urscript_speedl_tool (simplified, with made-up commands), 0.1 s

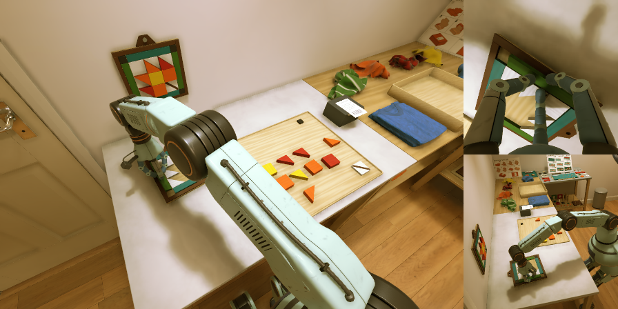R -262 627 439, 14 97 -19, -56 24 80, 21, tips 0 -18 146, 16 9 146, -16 9 147. Base. Camera 664, 0 77 64, 100 0 0

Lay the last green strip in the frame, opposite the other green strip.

speedl(in_tool([0.000, 0.000, 0.000, 0.00, 0.00, 0.00]), a=5)
rq_move(212)
set_thumb([0.000, 0.000, 0.000])
set_index([0.000, 0.000, 0.000])
set_middle([0.012, -0.009, 0.003])
set_base([0.000, 0.000, 0.00])
